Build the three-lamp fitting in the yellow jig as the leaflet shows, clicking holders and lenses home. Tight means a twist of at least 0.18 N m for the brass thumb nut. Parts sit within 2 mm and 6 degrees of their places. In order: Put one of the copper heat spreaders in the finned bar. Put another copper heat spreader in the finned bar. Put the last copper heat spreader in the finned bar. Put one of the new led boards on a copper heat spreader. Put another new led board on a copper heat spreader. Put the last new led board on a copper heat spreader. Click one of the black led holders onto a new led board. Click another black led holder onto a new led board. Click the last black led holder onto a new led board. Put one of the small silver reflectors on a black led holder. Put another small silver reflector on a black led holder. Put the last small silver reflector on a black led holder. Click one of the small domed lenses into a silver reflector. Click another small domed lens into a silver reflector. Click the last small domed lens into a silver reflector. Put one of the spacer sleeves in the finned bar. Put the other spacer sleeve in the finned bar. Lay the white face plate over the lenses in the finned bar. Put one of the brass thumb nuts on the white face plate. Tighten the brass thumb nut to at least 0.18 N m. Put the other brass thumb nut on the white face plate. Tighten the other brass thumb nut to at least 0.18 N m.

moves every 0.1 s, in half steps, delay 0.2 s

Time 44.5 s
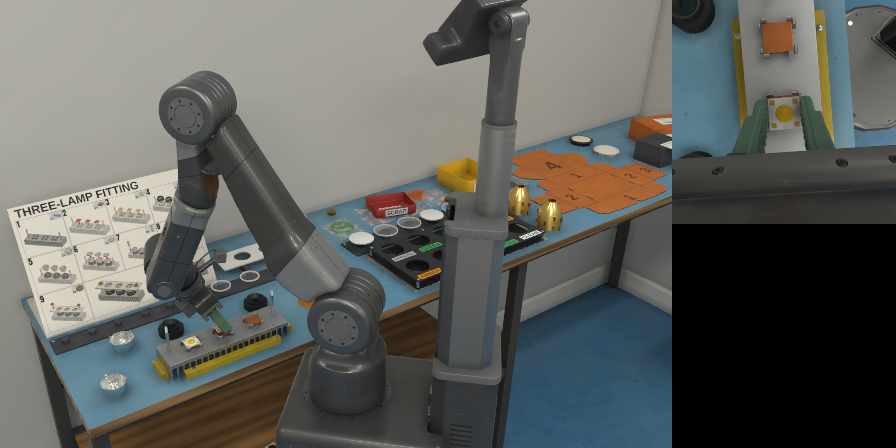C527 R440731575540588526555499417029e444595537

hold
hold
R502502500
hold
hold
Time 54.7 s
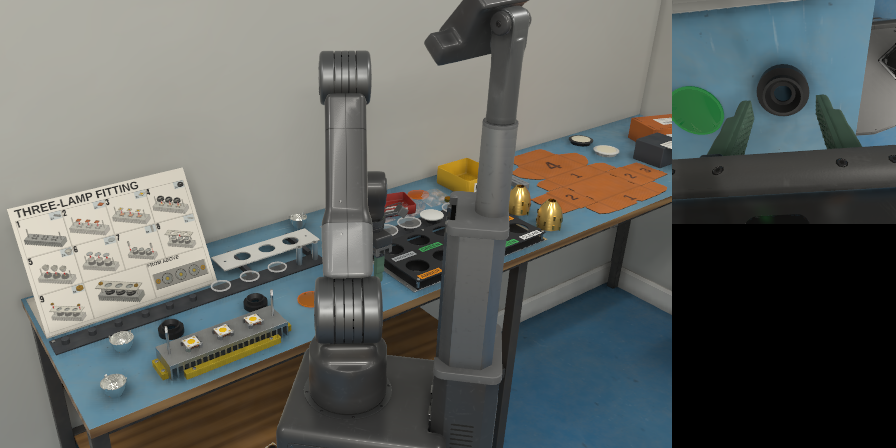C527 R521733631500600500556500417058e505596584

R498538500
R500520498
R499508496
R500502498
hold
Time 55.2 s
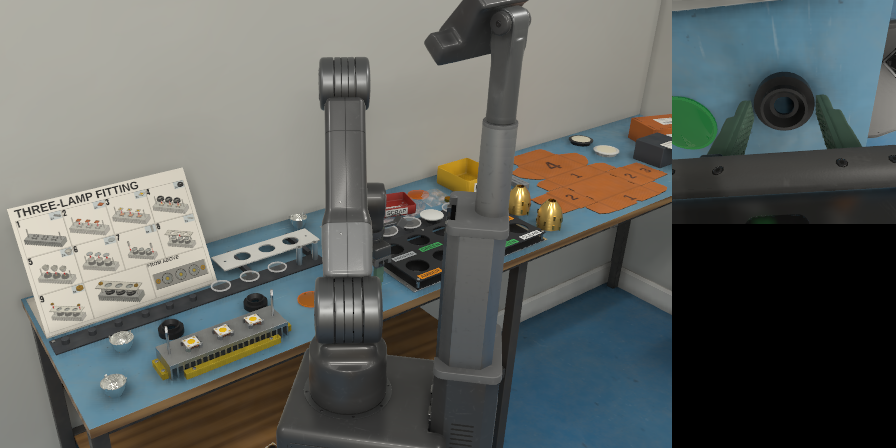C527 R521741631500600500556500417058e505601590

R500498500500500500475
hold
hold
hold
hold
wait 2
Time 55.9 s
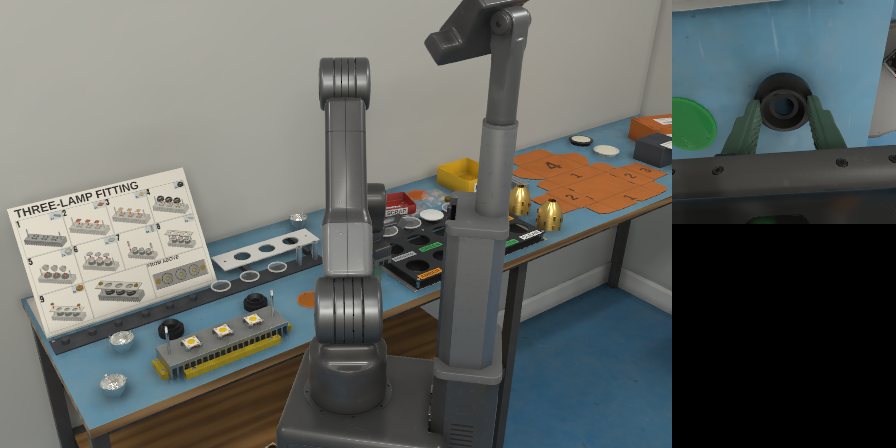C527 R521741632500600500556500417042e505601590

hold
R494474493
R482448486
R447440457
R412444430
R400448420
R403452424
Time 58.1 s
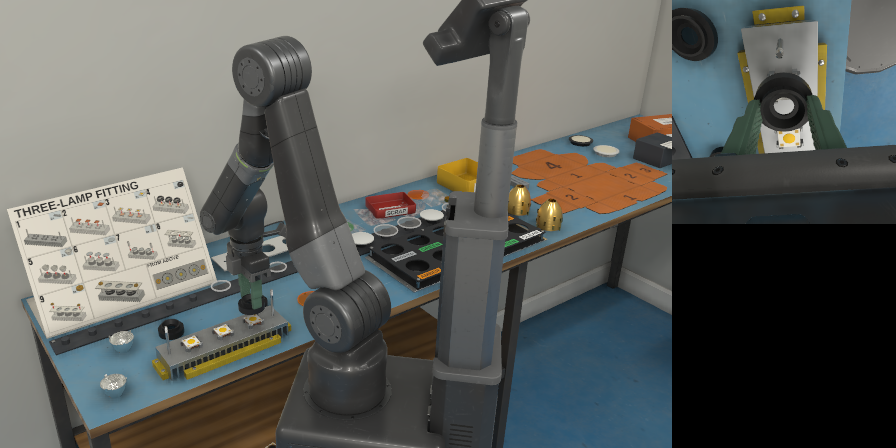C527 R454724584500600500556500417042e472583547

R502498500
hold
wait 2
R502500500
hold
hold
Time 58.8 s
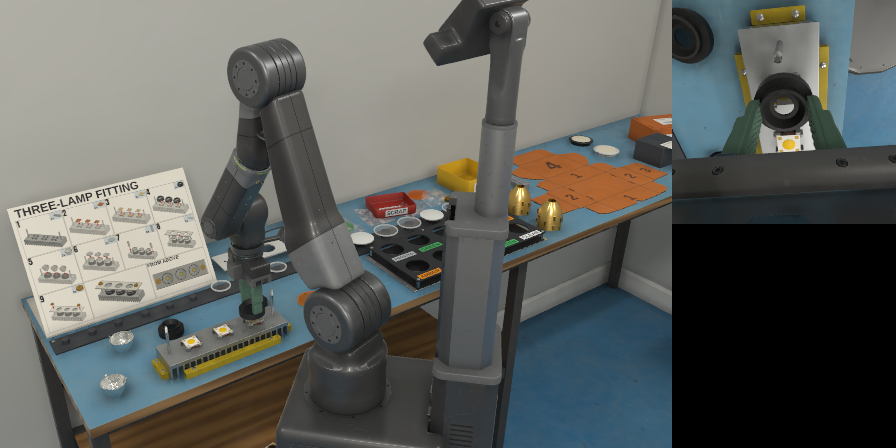C527 R454724585500600500556500417042e472583547

hold
R500512498
R497526497
R499528496
R500524498
R502522498
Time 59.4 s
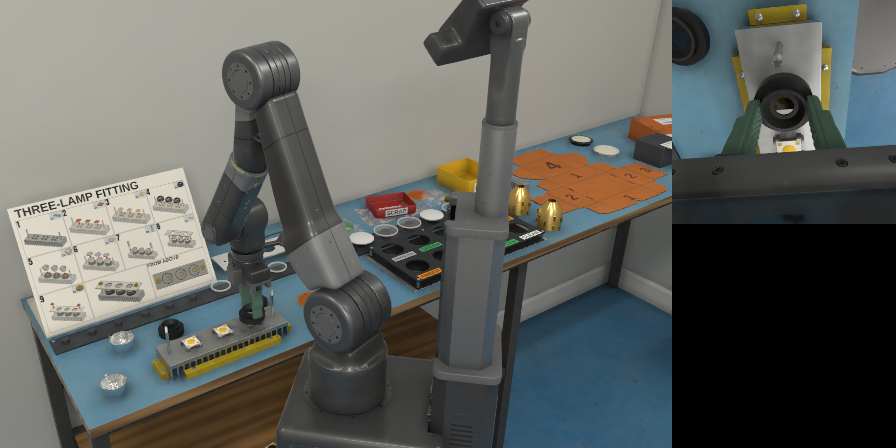C527 R453729584500600500556500417042e468585550

R500524498
R500524498
R500530498
R500530498
R500528498
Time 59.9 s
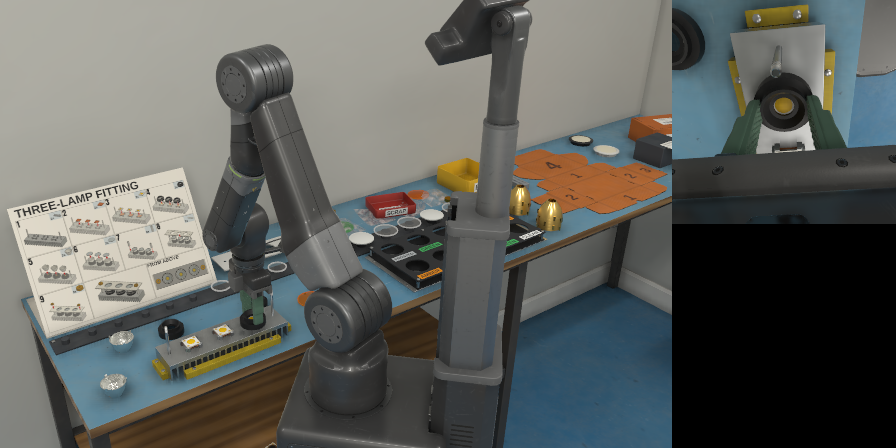C527 R454731584500600500556500417042e466587552

R500514498
R500498498
R500496498
hold
hold
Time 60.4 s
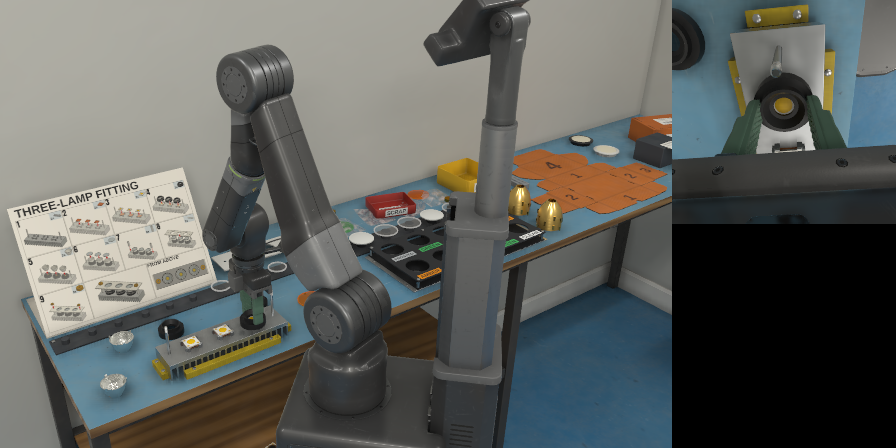C527 R454731585500600500556500417042e467587552

R500498498500500500510
R500500498
hold
hold
hold
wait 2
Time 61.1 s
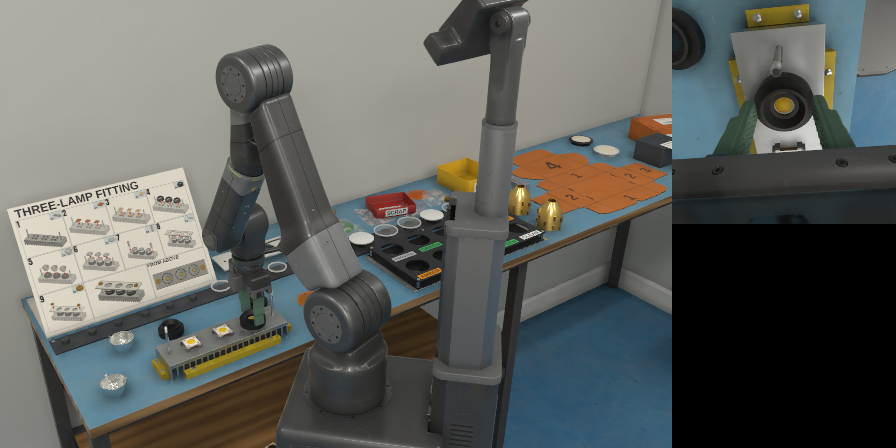C527 R454731584500600500556500417052e466587552

hold
R500480500
R498462511500500500506
R493466551
R486486593
R491512613
R498532607
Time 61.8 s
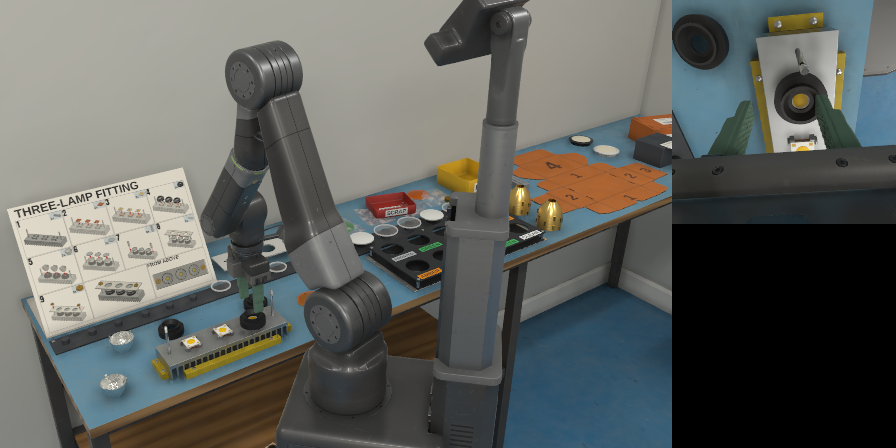C527 R452725595500600500556500417058e470586554

R501538584
R501532557
R500518529
hold
R502498498
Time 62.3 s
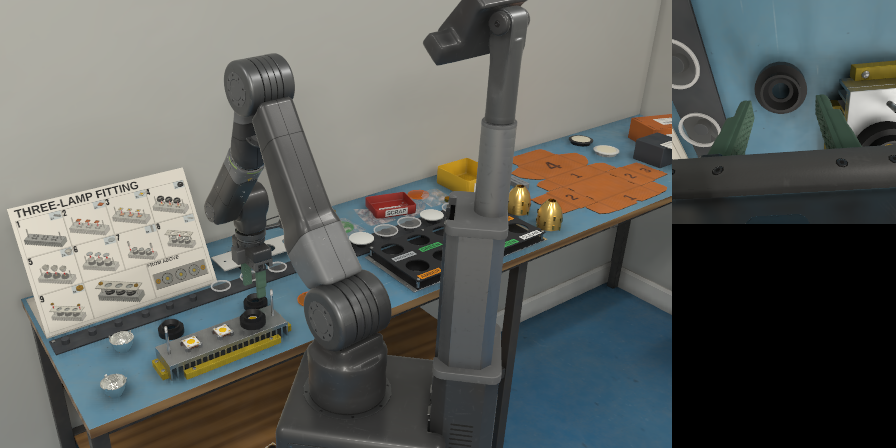C527 R452733616500600499556499417058e466595570

hold
hold
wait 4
R501520496
R501540496
R500536498
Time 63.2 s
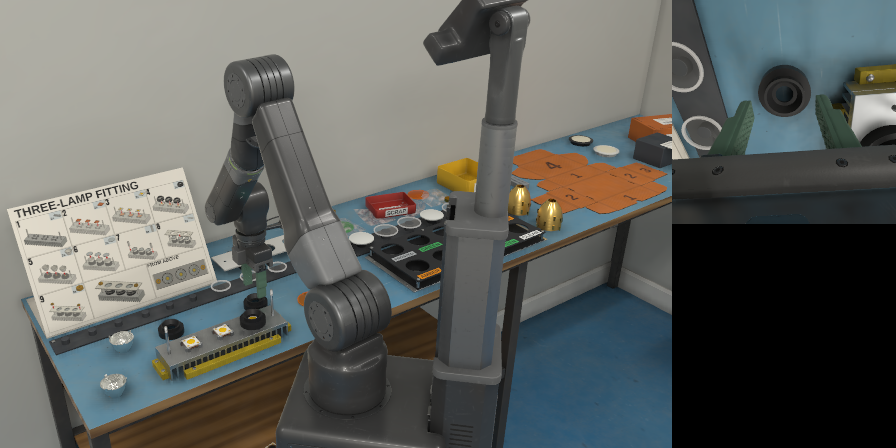C527 R452735615500600500556500417058e465596571

R500520498
R502508498
hold
hold
R500498498500500500475
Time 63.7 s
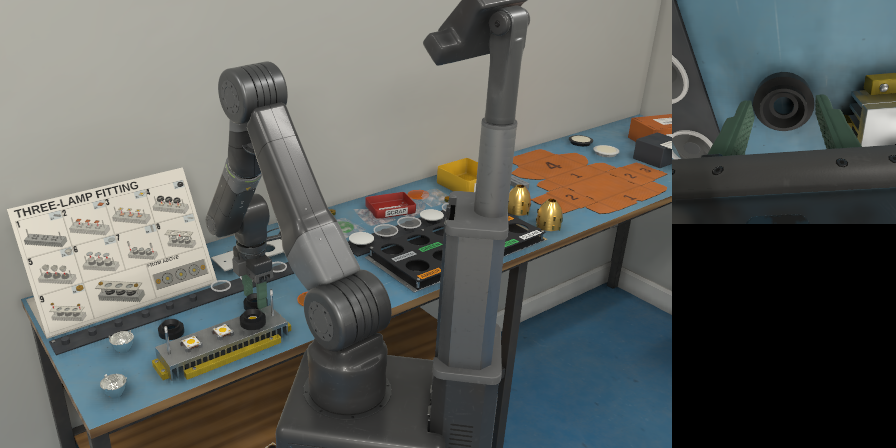C527 R452741615500600500556500417058e463600574

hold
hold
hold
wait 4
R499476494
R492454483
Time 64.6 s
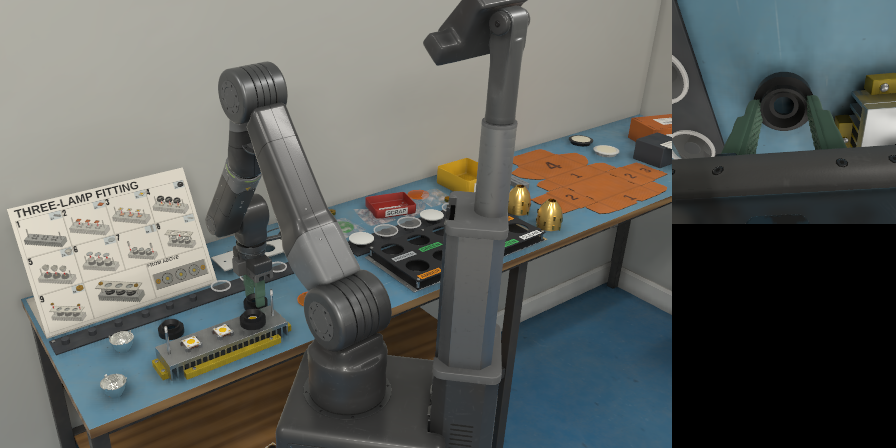C527 R452741615500600500556500417042e463600574

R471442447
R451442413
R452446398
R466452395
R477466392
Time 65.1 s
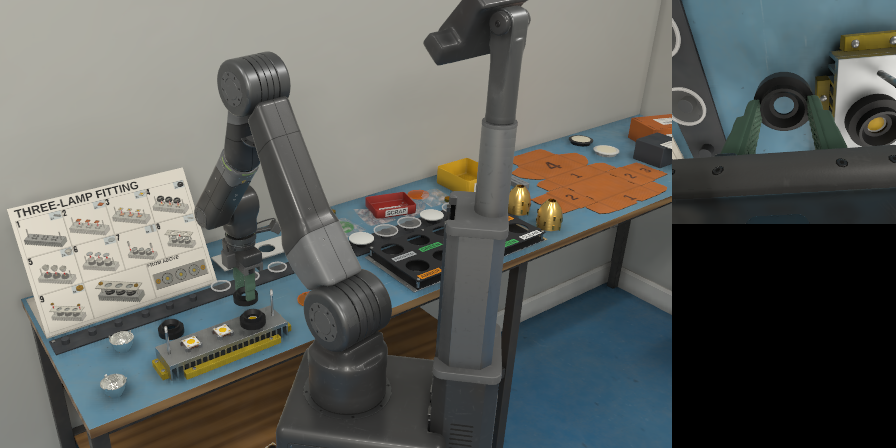C527 R443727599500600501556500417042e465589556

R484482393
R488500412
R492514438
R497514468
hold
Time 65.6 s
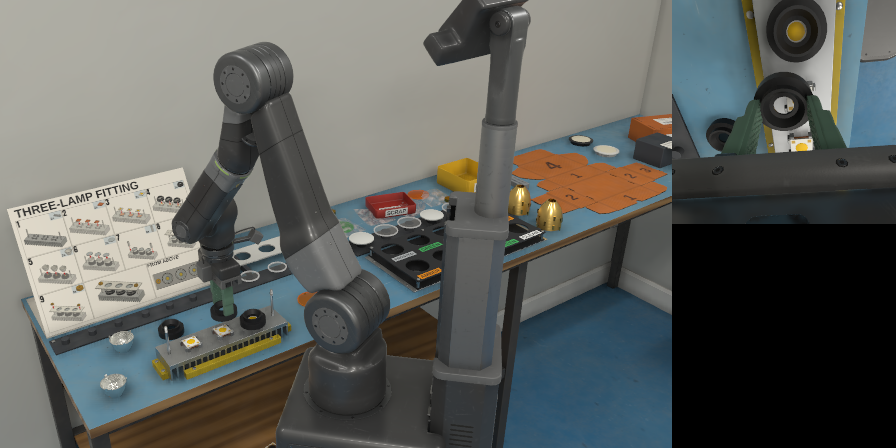C527 R438723576500600500556500417042e466584540

hold
hold
hold
hold
R502514500
R502528500
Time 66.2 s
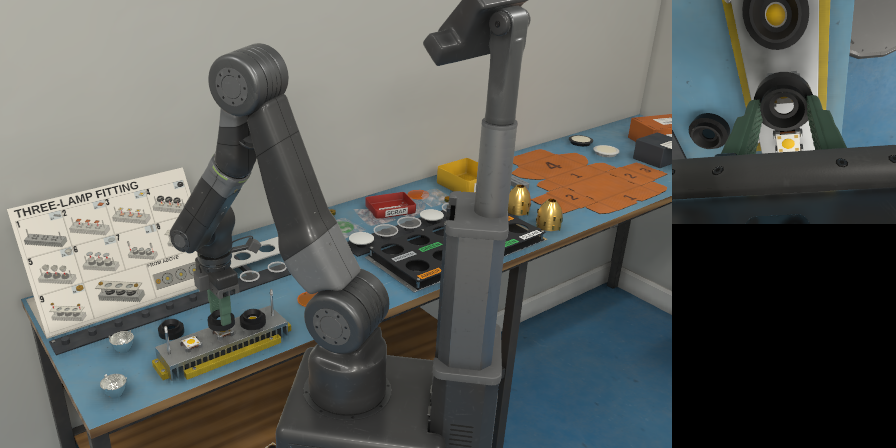C527 R438725574500600500556500417042e466584540

R502528500
R502522500
R502522500
R502524498
R500524498
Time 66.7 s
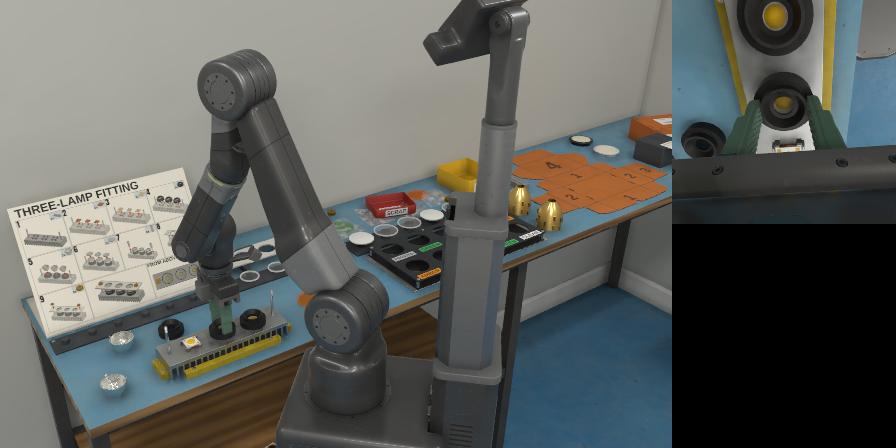C527 R438731574500600500556500417042e459587544

R500528498
R502530498
R502526498
R502512498
R502498498
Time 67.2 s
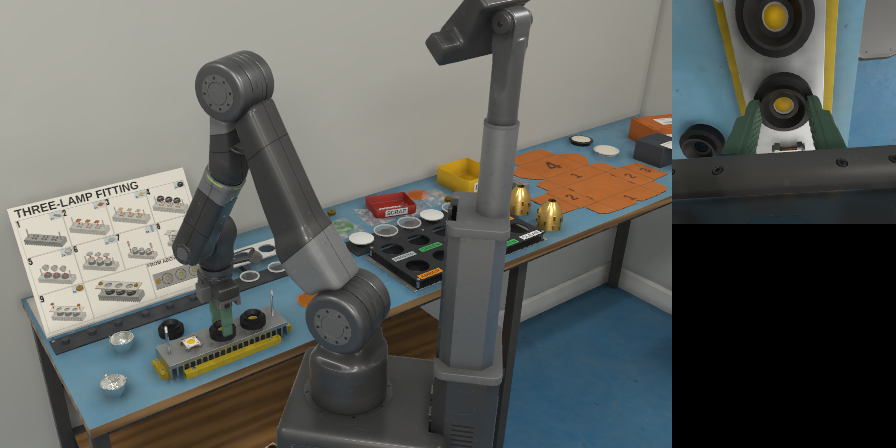C527 R438731574500600500556500417042e459588544

R502494498
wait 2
R502496498500500500510
R500500498
hold
R502500498
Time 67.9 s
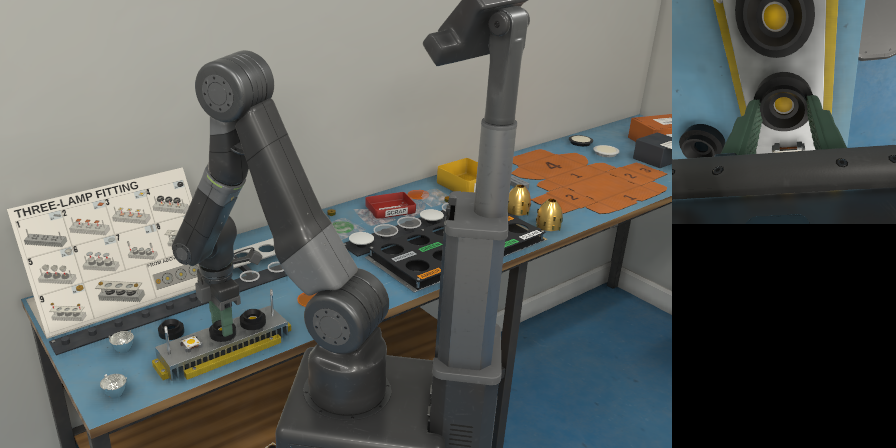C527 R438731574500600500556500417042e459588544

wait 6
R502500500
hold
hold
R498480500
R489462505500500500506
R448470524
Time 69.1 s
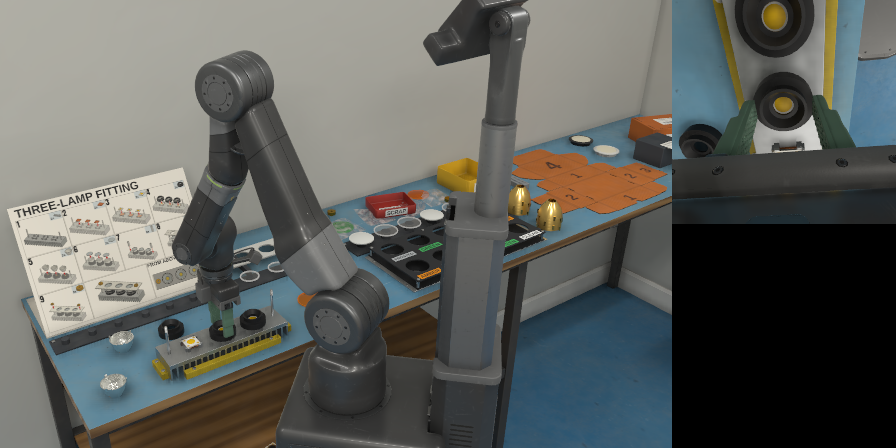C527 R438731574500600500556500417052e461587543

R403492543
R384518551
R390534550
R413534540
R439526528
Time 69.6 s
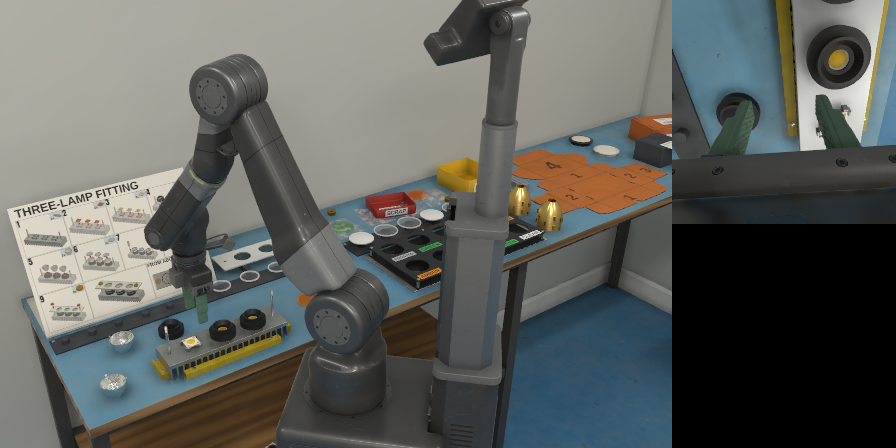C527 R418729584500600500556500417058e450594548

R469512515
R491502504
hold
hold
hold
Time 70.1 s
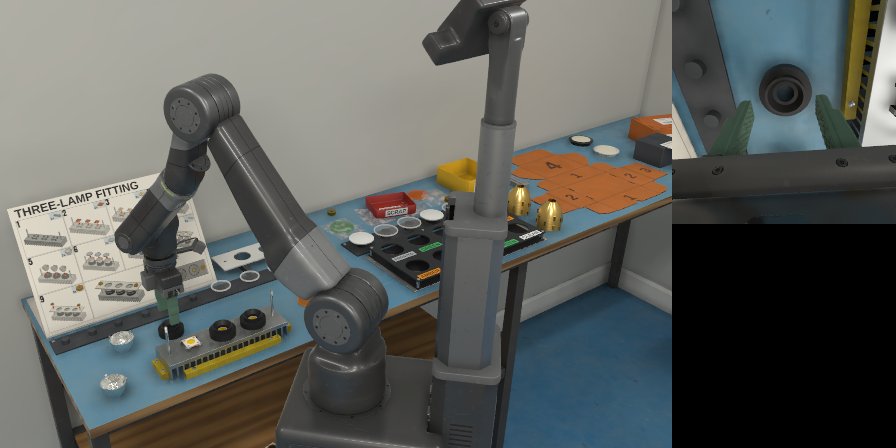C527 R406733589500600500556500417058e444599551

hold
R504522499
R504540499
R502536498
R502520498
R503508497
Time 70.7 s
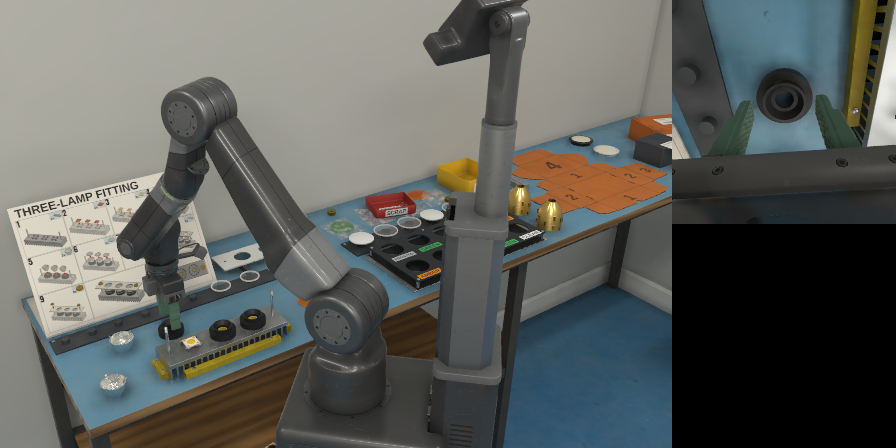C527 R406740589500600500556500417058e440603553

hold
hold
R502498500500500500475
hold
hold
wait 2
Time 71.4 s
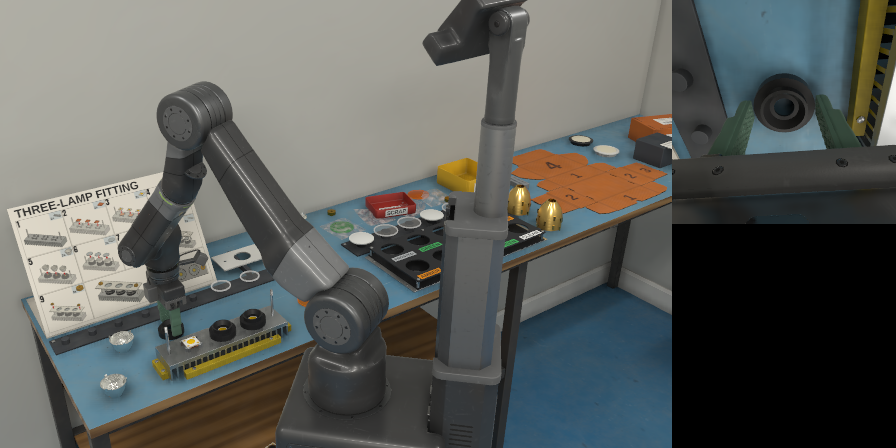C527 R407741589500600500556500417044e440603553

R502500498
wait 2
R505476493
R511452483
R531438454
R549438425
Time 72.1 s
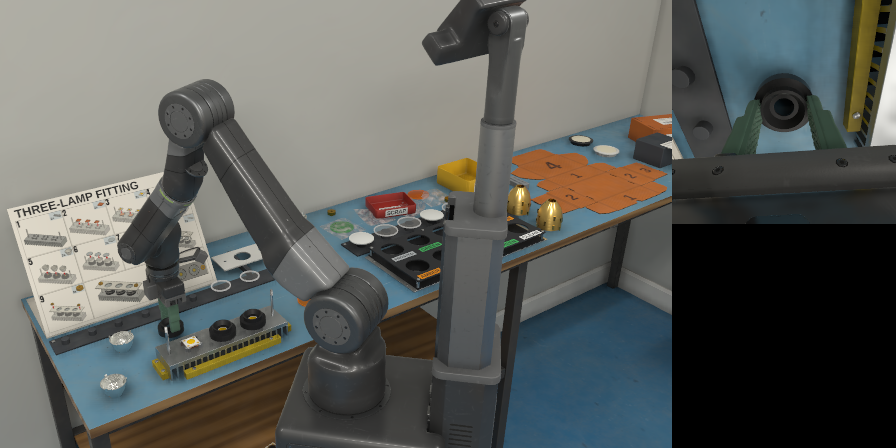C527 R407736588500600500556500417042e443600551

R558448413
R558462413
R548482432
R536496453
R519502475
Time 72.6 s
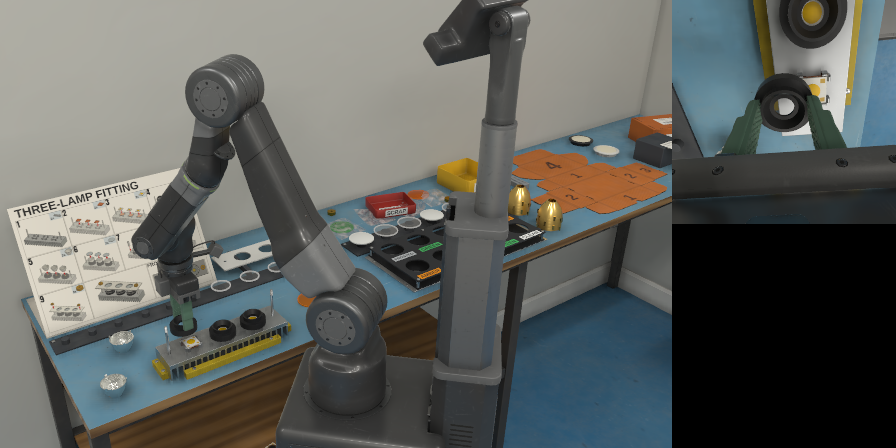C527 R421724567500600500556500417042e458586536

hold
R502500500
hold
R502502500
R500514500
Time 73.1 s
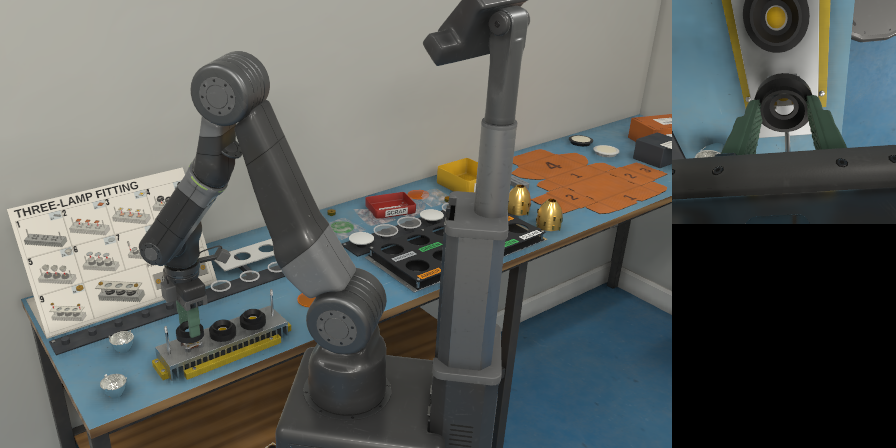C527 R423724564500600500556500417042e459586534

R500526500
R502526500
R502522500
R502522500
R502524500
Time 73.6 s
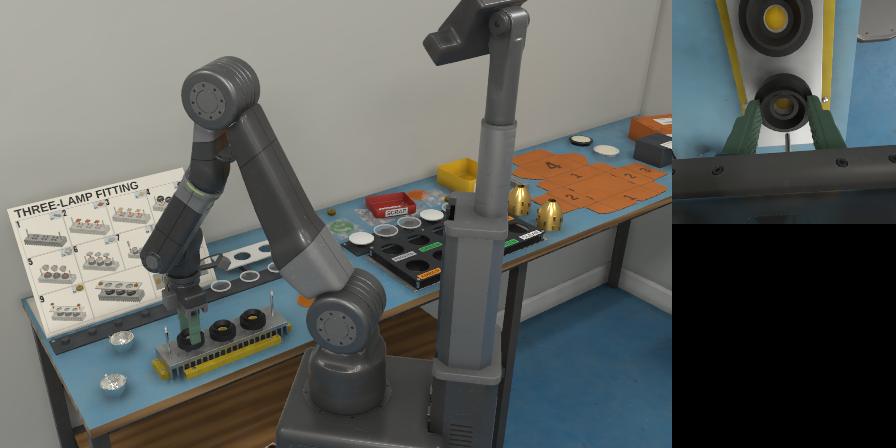C527 R423730564500600500556500417042e454589536

R502526498
R502532498
R502532500
R502528500
R502514500
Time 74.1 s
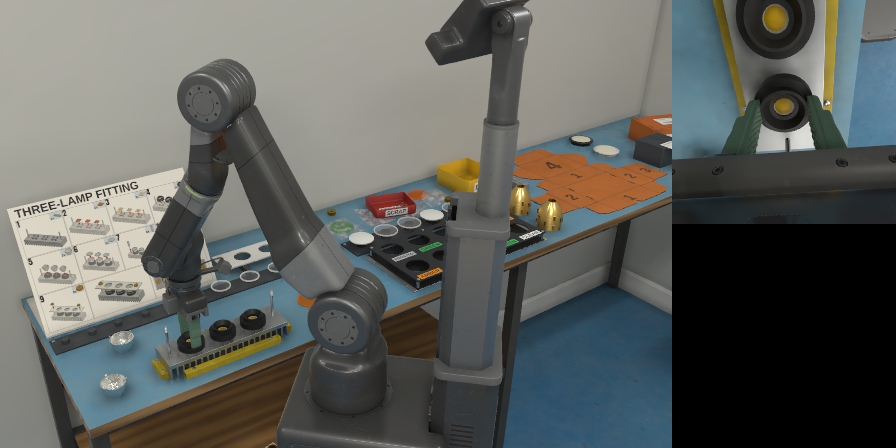C527 R423731564500600500556500417042e452589537

R502500500
R502496500
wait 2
R502498500500500500510
R502500500500500500509
R502502500
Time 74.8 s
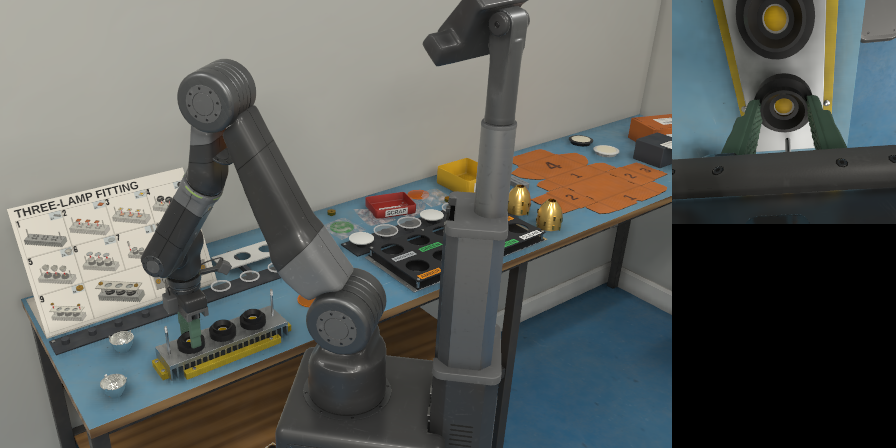C527 R423731564500600500556500417042e453589537

hold
hold
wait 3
R500484498
R492468492500500500516
R464470467
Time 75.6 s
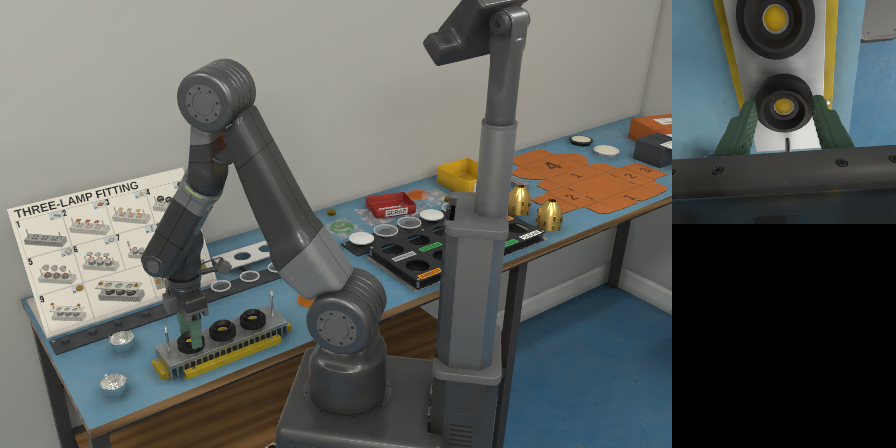C527 R423730564500600500556500417051e454589536

R434484443
R414496429
R411504426
R412508428
R415510431
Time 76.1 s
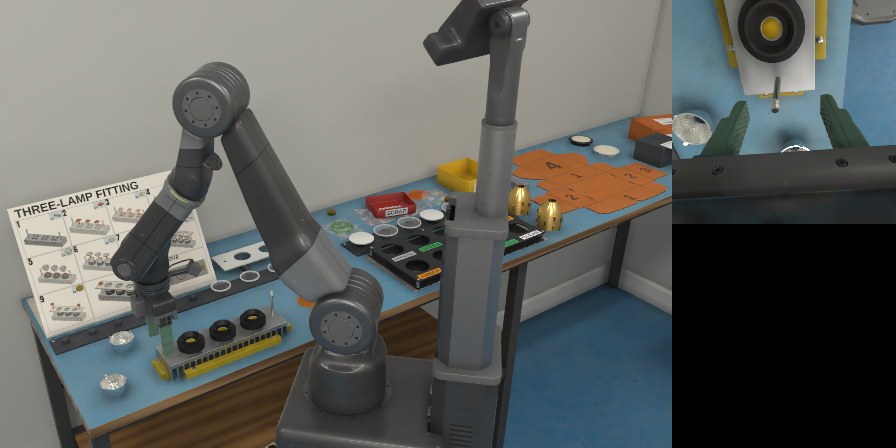C527 R405726550500600500556500417066e449590526

R432510444
R454510461
R477506481
hold
hold
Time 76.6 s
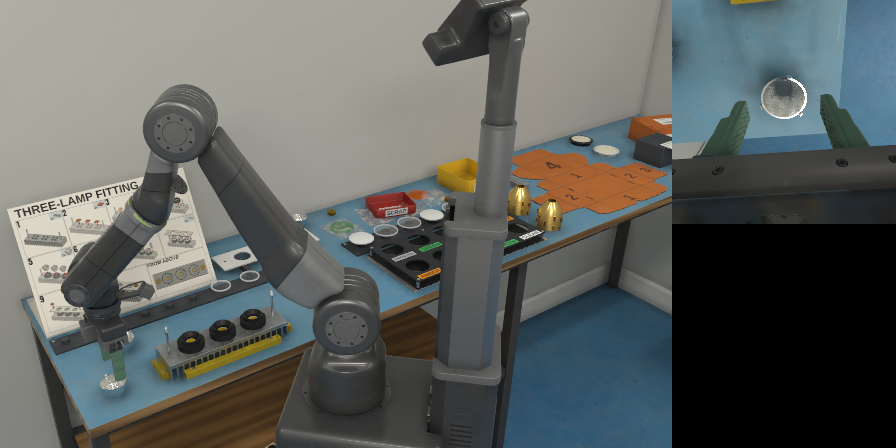C527 R389729537500600500556500417066e440595519

R502498502500502500500
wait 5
R502498502
hold
hold
hold
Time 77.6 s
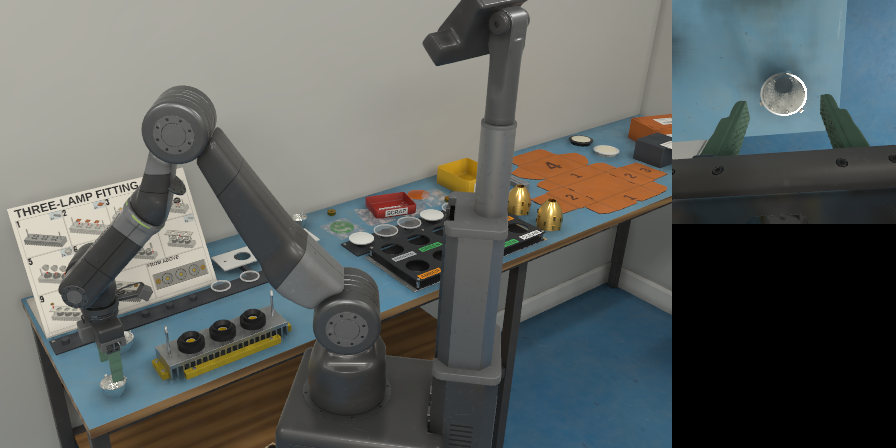C527 R389729537500600500555500417066e441595520

R500512500500524500500
R500528498500546500500
R500538498500540500500
R500540500500524500500
R502532500500512502500
R502518500500504502481
